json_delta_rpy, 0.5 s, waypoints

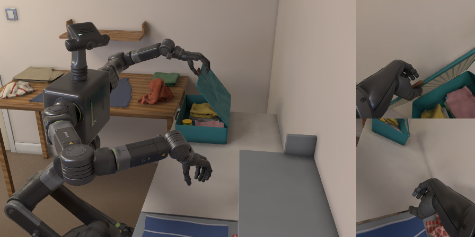R 533 -211 152, 0 1 -100, 52 86 1, 28, tips 15 25 124, 21 68 125, 4 69 125, -13 69 122, -27 71 109. L 445 507 305, 49 3 -87, -87 -6 -49, 29, tips 15 -25 125, 21 -69 125, 4 -69 125, -13 -70 122, -28 -72 109. Base. Camera 731 -1336 951, -20 88 -44, 98 22 0

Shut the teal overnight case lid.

{"right": {"position": {"x": 0.4, "y": 0.0, "z": -0.2}, "rotation": {"roll": 0.2, "pitch": 0.2, "yaw": 0.0}, "grip": 0.30, "thumb": {"thumb_x": -0.2, "thumb_y": -0.1, "thumb_z": -0.1}, "index": {"index_x": -0.4, "index_y": 0.9, "index_z": -0.2}, "middle": {"middle_x": 0.0, "middle_y": 0.1, "middle_z": 0.0}, "ring": {"ring_x": -0.3, "ring_y": -0.4, "ring_z": -0.1}, "little": {"little_x": -0.3, "little_y": -0.3, "little_z": 0.2}}, "left": {"position": {"x": -40.7, "y": -2.2, "z": -33.0}, "rotation": {"roll": 0.0, "pitch": -0.5, "yaw": 0.0}, "grip": 0.29, "thumb": {"thumb_x": 0.1, "thumb_y": -1.5, "thumb_z": -0.2}, "index": {"index_x": -0.1, "index_y": 0.5, "index_z": 0.1}, "middle": {"middle_x": -0.3, "middle_y": 0.4, "middle_z": -0.3}, "ring": {"ring_x": 0.0, "ring_y": 0.1, "ring_z": 0.0}, "little": {"little_x": 0.1, "little_y": 0.5, "little_z": 0.0}}, "base": {"forward": 0.4, "left": 0.0, "turn_left": 0.0}}
